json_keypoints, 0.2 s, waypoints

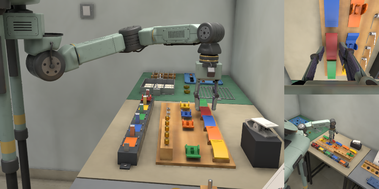R 761 -194 52, -1 -1 -100, -94 33 1, 44. Base. Camera 287 -1147 350, 24 94 -25, 97 -25 1
{"arm": {"points": [761.5, -193.4, 172.3, 790.9, -204.8, 52.2, 730.1, -183.6, 52.5]}, "base": [0.0, 0.0, 0.000]}

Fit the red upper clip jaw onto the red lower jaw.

{"arm": {"points": [761.4, -193.4, 165.3, 790.9, -204.8, 45.2, 730.1, -183.6, 45.5]}, "base": [-0.2, 0.1, 0.000]}
